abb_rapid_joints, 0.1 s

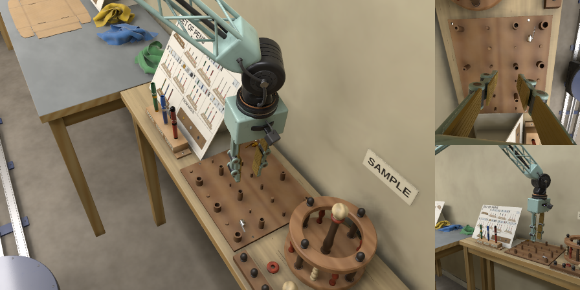R joints 25 50 84 7 48 -109, 851 -345 100, 1 9 -100, -98 17 0, 46. Torso joints 144. Camera 453 -895 869, 35 61 -71, 87 -49 0
MoveAbsJ [24.7,49.9,83.5,6.8,48.2,-109.3], vmax, fine, tool0;
g_MoveTo 45.6;
Set_torso [143.8];

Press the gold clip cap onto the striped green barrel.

MoveAbsJ [22.2,51.8,79.7,12.1,51.0,-110.2], vmax, fine, tool0;
